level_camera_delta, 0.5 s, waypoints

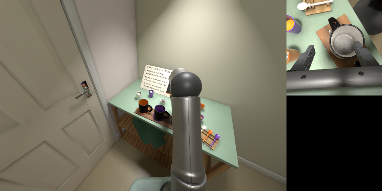R 279 519 496, 29 86 -43, -83 0 -55, 80. Camera 668, 0 63 78, 100 0 0

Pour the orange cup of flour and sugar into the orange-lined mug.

R586528584489492492500
